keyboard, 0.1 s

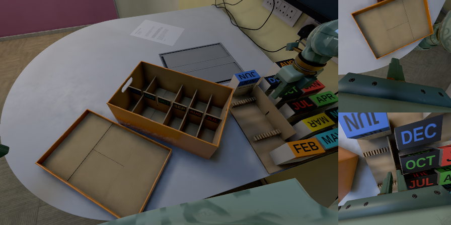R 388 417 344, 0 100 0, 96 0 29, 13. L -367 319 106, 25 97 -3, 45 -14 -88, 0. Base. Head -11 57. Camera 544, 0 84 54, 100 0 0

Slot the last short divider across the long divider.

R> f5
